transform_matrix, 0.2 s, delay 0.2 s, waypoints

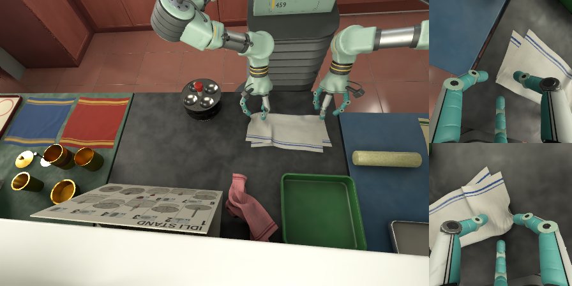R 413 -108 34, 40 4 -91, -78 -50 -37, 57, tips 0 -34 147, 29 17 146, -36 22 148. L 412 131 41, 39 -3 -92, 79 -50 36, 56, tips 0 34 147, 29 -17 147, -34 -20 147. Base. Camera 894 -147 751, -43 -14 -89, -9 99 -12
right matrix: 0.472 -0.784 0.404 0.413 -0.865 -0.500 0.041 -0.108 0.170 -0.369 -0.914 0.034; gripper: 0.057; thumb: 0.000 -0.034 0.147; index: 0.029 0.017 0.146; middle: -0.036 0.022 0.148
left matrix: 0.467 0.792 0.394 0.412 0.868 -0.496 -0.031 0.131 0.170 0.356 -0.919 0.041; gripper: 0.056; thumb: 0.000 0.034 0.147; index: 0.029 -0.017 0.147; middle: -0.034 -0.020 0.147
base: 0.000 0.000 0.000

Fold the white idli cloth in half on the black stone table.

right matrix: 0.338 -0.823 0.457 0.407 -0.940 -0.323 0.113 -0.038 0.054 -0.468 -0.882 0.064; gripper: 0.052; thumb: 0.000 -0.034 0.146; middle: -0.030 0.017 0.147
left matrix: 0.618 0.777 -0.115 0.489 0.770 -0.629 -0.109 0.058 -0.157 -0.022 -0.987 0.071; gripper: 0.053; thumb: 0.000 0.035 0.146; index: 0.030 -0.017 0.147; middle: -0.030 -0.017 0.147
